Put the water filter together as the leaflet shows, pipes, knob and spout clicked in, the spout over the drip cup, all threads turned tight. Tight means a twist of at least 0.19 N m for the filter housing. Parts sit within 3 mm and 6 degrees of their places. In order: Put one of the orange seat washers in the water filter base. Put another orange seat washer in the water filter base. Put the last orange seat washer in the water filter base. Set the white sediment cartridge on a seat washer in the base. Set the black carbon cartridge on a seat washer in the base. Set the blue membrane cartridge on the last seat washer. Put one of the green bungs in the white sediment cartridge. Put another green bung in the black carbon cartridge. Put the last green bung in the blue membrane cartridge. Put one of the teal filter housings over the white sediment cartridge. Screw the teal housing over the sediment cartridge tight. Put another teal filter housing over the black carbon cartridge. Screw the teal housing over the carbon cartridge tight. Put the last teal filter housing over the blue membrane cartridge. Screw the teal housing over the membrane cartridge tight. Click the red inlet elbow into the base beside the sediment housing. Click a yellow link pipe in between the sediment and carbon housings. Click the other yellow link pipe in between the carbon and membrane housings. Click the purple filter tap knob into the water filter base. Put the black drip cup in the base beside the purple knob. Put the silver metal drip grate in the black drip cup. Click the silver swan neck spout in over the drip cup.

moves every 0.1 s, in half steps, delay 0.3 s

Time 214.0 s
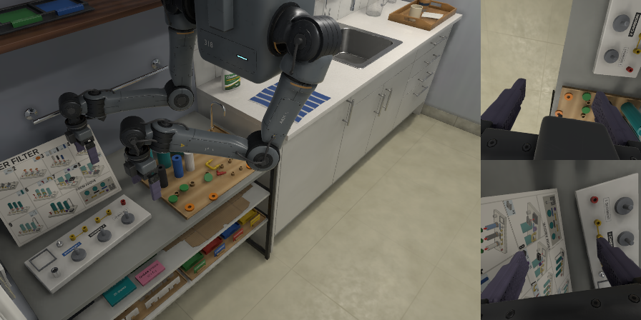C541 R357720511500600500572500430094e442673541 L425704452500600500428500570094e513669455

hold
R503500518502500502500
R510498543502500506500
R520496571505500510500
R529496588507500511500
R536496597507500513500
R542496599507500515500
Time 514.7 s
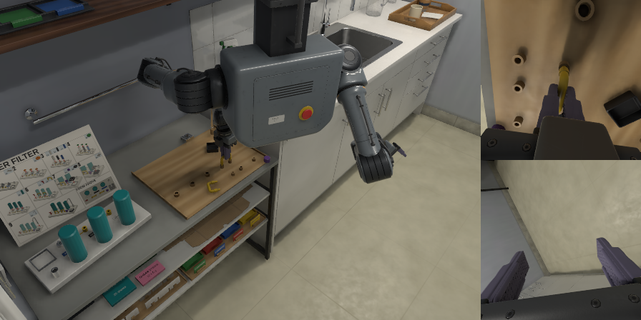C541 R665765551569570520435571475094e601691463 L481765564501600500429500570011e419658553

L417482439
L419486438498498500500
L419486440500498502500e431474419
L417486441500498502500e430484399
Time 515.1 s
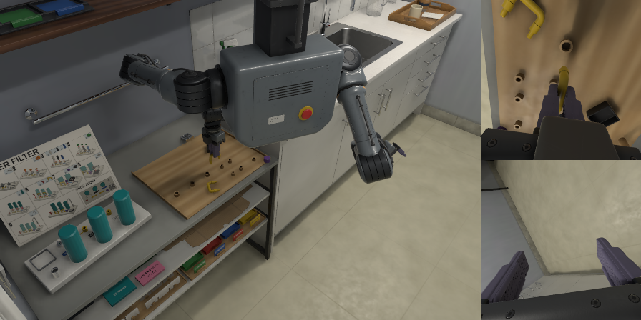C541 R665765551568570521435571474094e601691463 L468756555501600500428500569011e407650545

L417486441500498500500e432496375
L417486439e440500358
L417486439500498500500e456496353
L417486439
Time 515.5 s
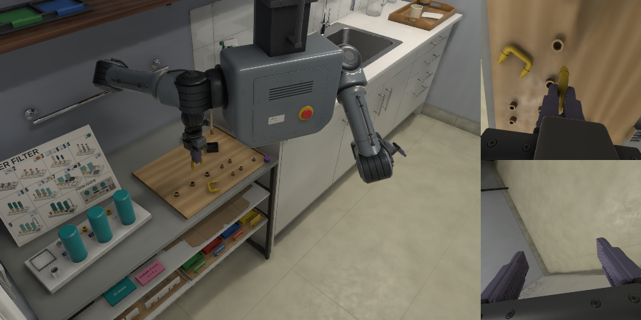C541 R665765551568570521435571475094e601691463 L450753541500600500427500568011e390646526

L417486441500498500500
L417486441
L417488441498498500500
L417486439
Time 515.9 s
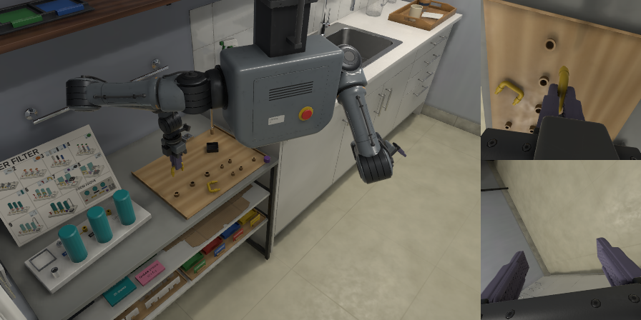C541 R665765551568570521435571475094e601691463 L431750528501600500426500568011e380645493

L415486441500498502500
L415486441
L417486439500498500500
L417486441500498500500
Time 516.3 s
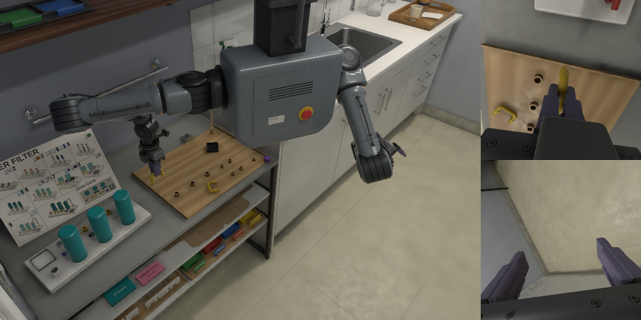C541 R665765551568570521435571475094e601691463 L413747515501600500425501567011e382642462

L417486441500498502500
L417486441
L417488441498498500500
L417496441
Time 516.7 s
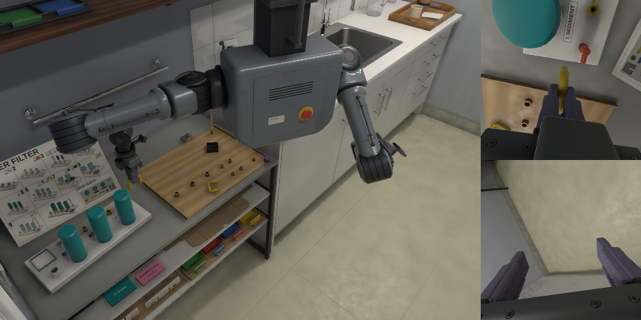C541 R665765551568570521435571474094e601691463 L394744502500600500424500565011e391640439

Re500500502 L419510444500498500500e516498481
L434540453e504506500
L453566466500498502500e487506517
L474568482e480504526
